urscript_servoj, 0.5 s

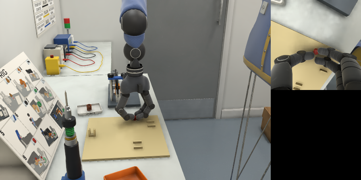R joints 100 14 -118 112 -63 0 -19, 623 40 18, 0 1 -100, -91 -42 0, 4, tips 0 -16 159, 15 14 160, -15 7 158. Torso joints 686. Camera 622 989 520, 0 -93 -38, -100 0 -1
servoj([1.7477, 0.2489, -2.0557, 1.9568, -1.0962, -0.0041, -0.3399])
rq_move(249)
set_thumb([0.000, -0.016, 0.159])
set_index([0.015, 0.014, 0.160])
set_middle([-0.015, 0.007, 0.158])
set_torso([0.686])

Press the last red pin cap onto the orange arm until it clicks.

servoj([1.7607, 0.2481, -2.0570, 1.9624, -1.0934, 0.0060, -0.3342])
rq_move(255)
set_thumb([0.000, -0.011, 0.156])
set_index([0.015, 0.008, 0.157])
set_torso([0.687])
